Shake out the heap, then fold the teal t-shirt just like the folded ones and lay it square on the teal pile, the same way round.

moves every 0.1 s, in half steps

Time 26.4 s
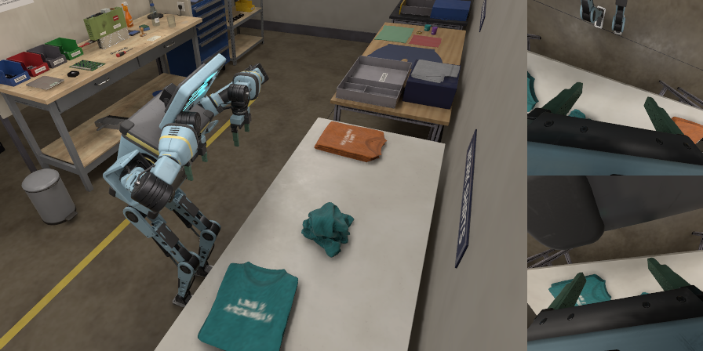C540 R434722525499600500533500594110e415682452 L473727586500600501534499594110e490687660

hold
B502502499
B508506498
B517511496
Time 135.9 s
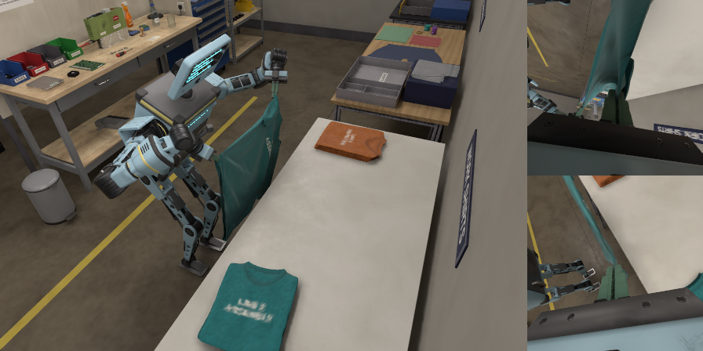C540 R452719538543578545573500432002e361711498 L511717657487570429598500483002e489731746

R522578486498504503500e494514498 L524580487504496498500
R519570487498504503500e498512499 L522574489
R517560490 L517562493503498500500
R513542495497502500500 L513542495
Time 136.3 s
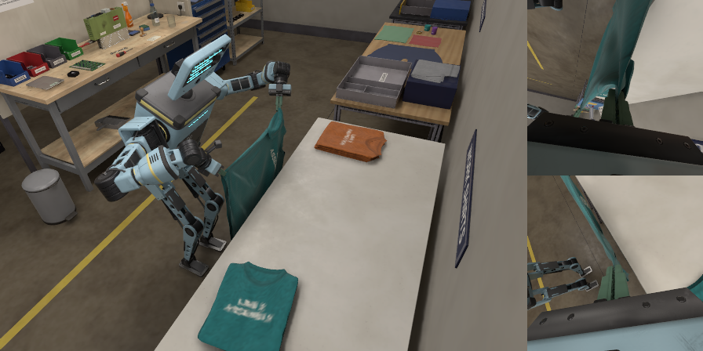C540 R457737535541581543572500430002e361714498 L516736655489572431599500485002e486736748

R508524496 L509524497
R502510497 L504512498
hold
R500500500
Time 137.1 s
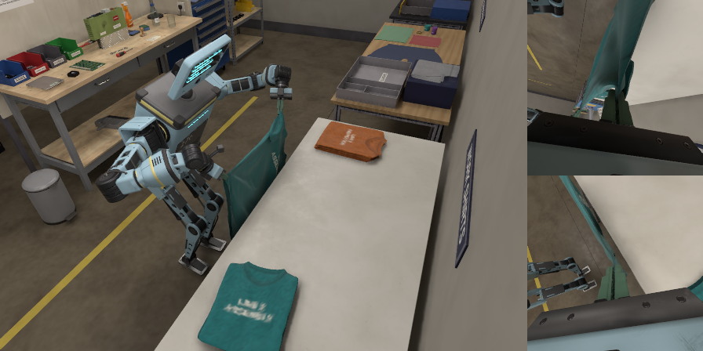C540 R458740535541581542571500430002e361715498 L517739654489572431599500485002e486737748

B502500500
B508500500
L502500501 B517500500
B527500500
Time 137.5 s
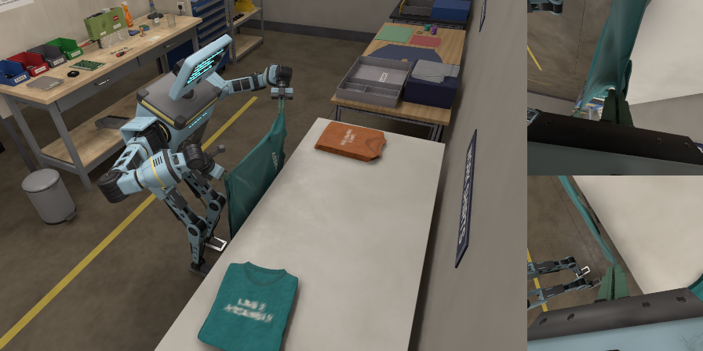C540 R460740533542581541571499430002e365715496 L520739653490572431599500485002e489737747

B537500500
B546500499
B553500499
B558500500
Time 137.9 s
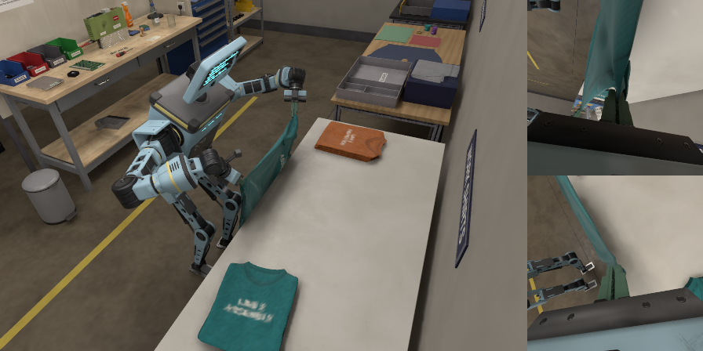C540 R478740525541581541571499430002e382715488 L537739644490572431599500485002e506737738

B562500500
B565500500
B567500499
B566500499
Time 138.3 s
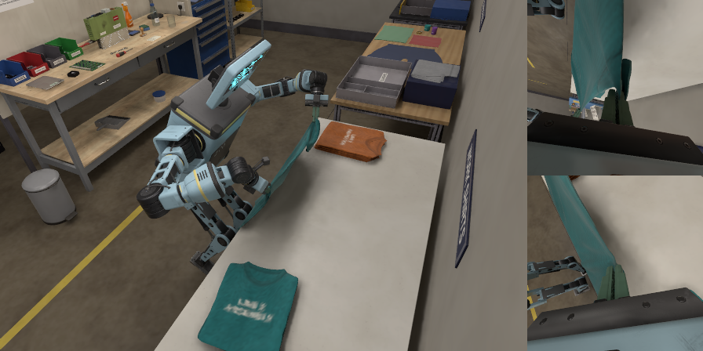C540 R504740512541581541571499430002e407715475 L563739631489572431599500485002e532737726

B564500500
B561500500
B557500500
B550500499
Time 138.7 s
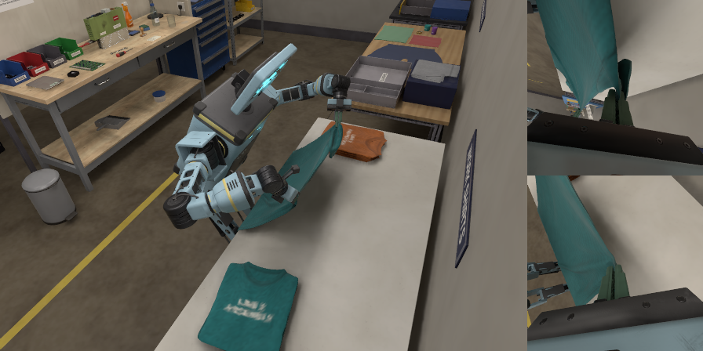C540 R529740500541581542571500430002e432715463 L588739619489572431599500485002e557737714

B543500499
B534500500
B524500500
B515500500
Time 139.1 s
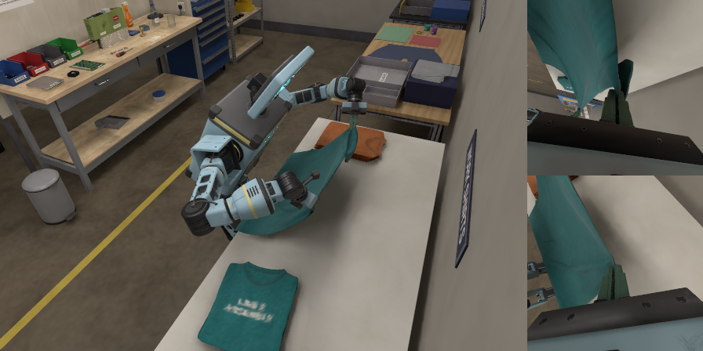C540 R542741493541581542571500430002e446715456 L602739612489572431599500484002e571737706

hold
hold
hold
hold
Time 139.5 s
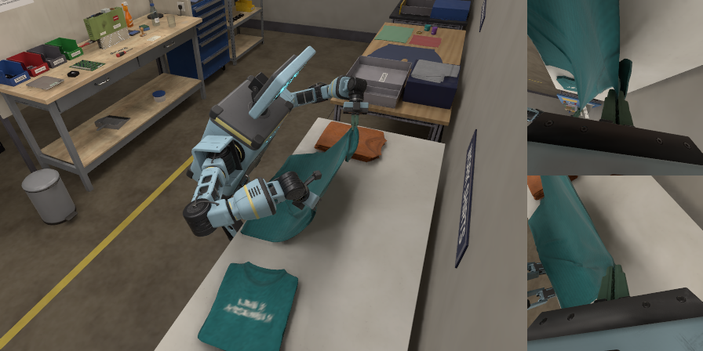C540 R543740492541581541571500430002e447715456 L603739611489572431599500484002e572737706

hold
hold
hold
hold
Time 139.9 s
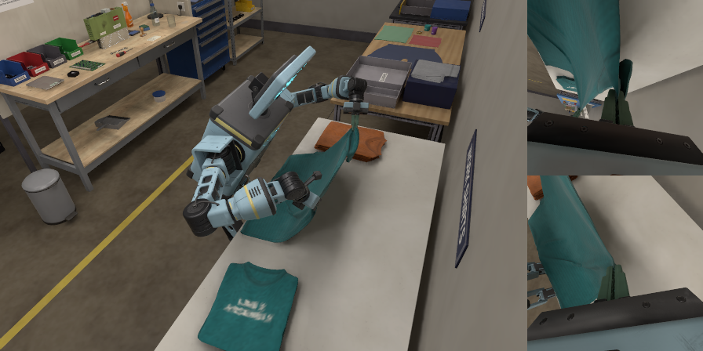C540 R543740492541581541571500430002e447715456 L603739611489572431599500484002e572737706

hold
hold
hold
hold
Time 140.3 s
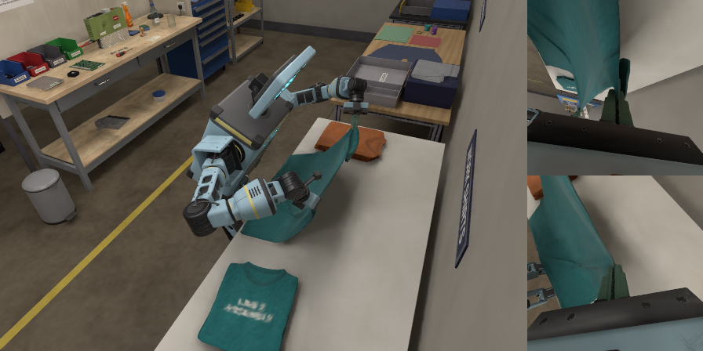C540 R544740492541581541571500430002e447715456 L603739611489572431599500484002e572737706

hold
hold
hold
hold
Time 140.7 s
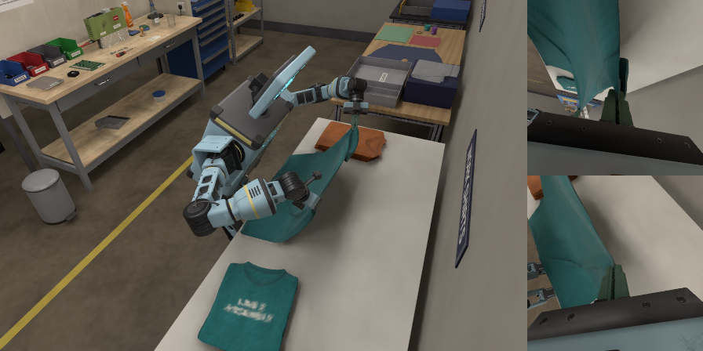C540 R544740492541581541571500430002e447715456 L603739611489572431599500484002e572737706

hold
hold
hold
hold
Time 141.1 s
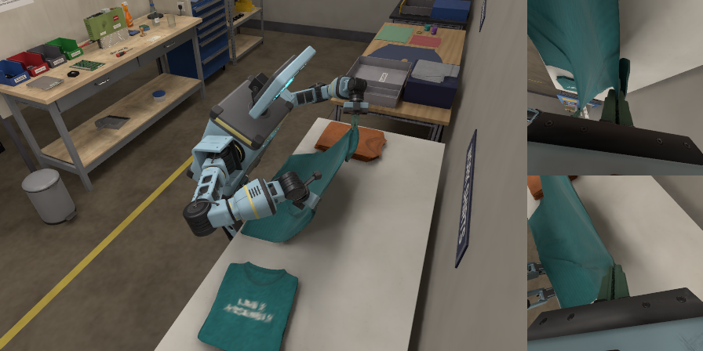C540 R544740492541581541571500430002e447715456 L603739611489572431599500484002e572737706

hold
hold
hold
hold
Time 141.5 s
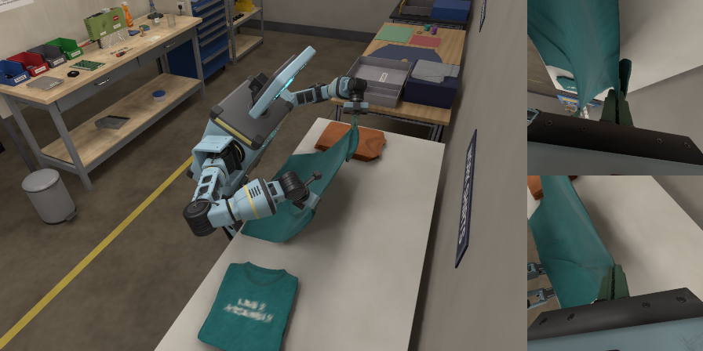C540 R544740492541581541571500430002e447715456 L603739611489572431599500484002e572737706

hold
hold
hold
hold
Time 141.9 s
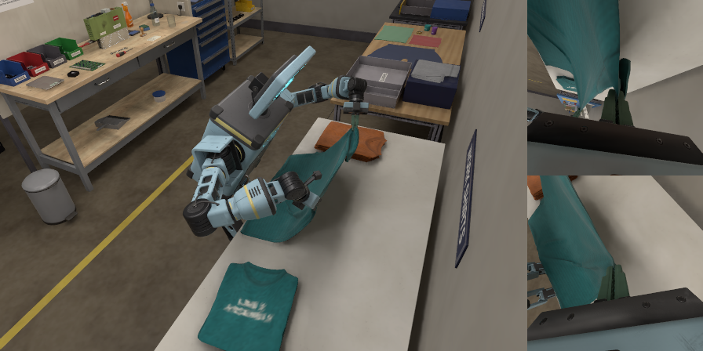C540 R544740492541581541571500430002e447715456 L603739611489572431599500484002e572737706

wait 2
R504506498 L504504498
R508512496498498499500 L508512496500502497500
R516524491497496498500 L517524493501504496500
R524534487496494495500 L524532490500506493500
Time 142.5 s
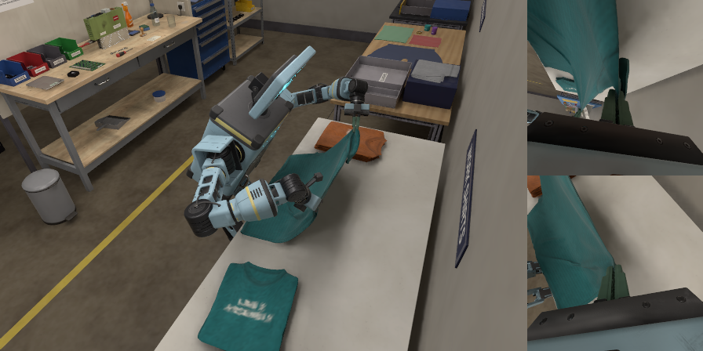C540 R545743491541581541572498431002e448715455 L605742610489572431599498483002e573738705

R531542483495494494500 L530540485501506491500
R535546481492494494500 L534544482501506488500
R537548482492492494500 L537546482501508488500
R535548481493492493500 L537544482500508490500
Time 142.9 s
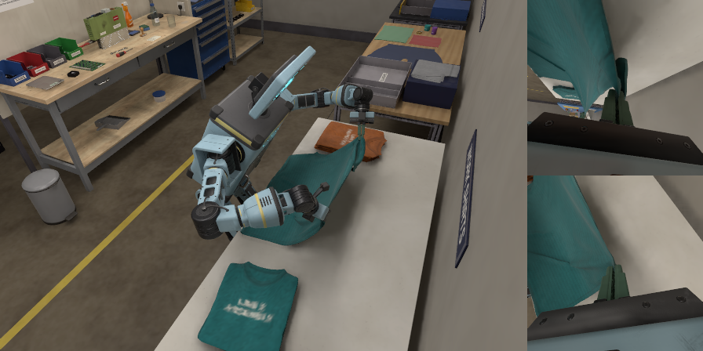C540 R553753487542581540576492436002e453718455 L612751607491573432597491477002e575743700

R536546479493492493500 L537544482500506490500
R538544480493492493500 L539544483502506490500
R540544481493492493500 L539542483502508490500
R538544480492492494500 L538542480501508488500
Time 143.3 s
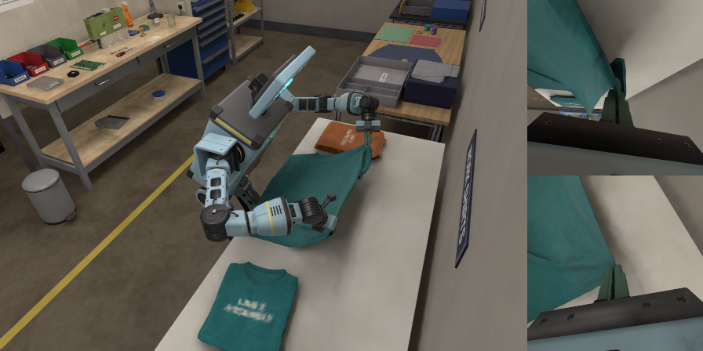C540 R560762484544581539579486441002e460721455 L619760603492574433595486472002e578748694

R538544480492492494500e532508503 L539544479501508488500
R540542481491492491500 L540544481501506488500
R541542480491494491500 L540542481500506490500
R539542479493494493500 L541542480500506490500
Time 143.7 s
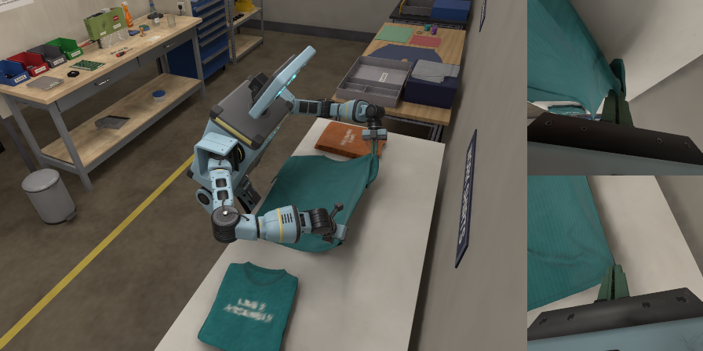C540 R569772479545581537582478447002e467724456 L628770599494575434592478466002e580752687

R542540478491496491500 L544540479499504487500
R545542478489498492500 L544540479500502486500
R545540478489500492500 L544540479500500486500
R546538476490500490500 L545540478500500486500
